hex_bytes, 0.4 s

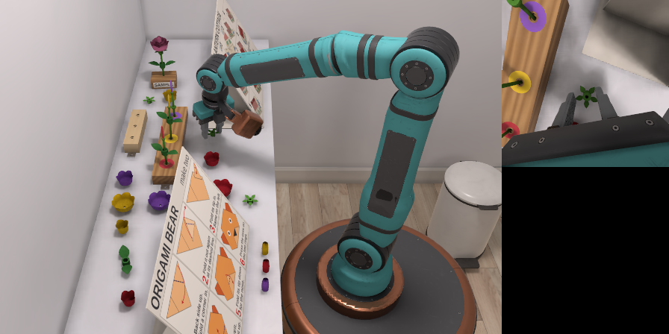R -114 1002 1258, -10 98 14, 83 1 55, 37. Base. Camera 1048, 0 67 74, 100 0 0

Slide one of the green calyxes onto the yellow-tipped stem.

83F5B4396800800800ABF800800800
